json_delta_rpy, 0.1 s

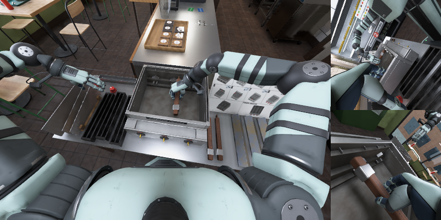R 486 -63 888, -3 -5 -100, 4 100 -5, 18, tips 14 23 104, 19 54 106, 3 53 106, -11 53 102. L 456 336 996, 16 -11 -98, 16 98 -9, 81, tips 13 10 103, 18 -89 104, 3 -89 105, -11 -90 102. Base. Head 0 60. Camera 122 1 1387, 49 0 -87, 0 -100 0

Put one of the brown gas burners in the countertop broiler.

{"right": {"position": {"x": 1.0, "y": 5.6, "z": 1.3}, "rotation": {"roll": 3.7, "pitch": -0.3, "yaw": -0.9}, "grip": 0.03}}
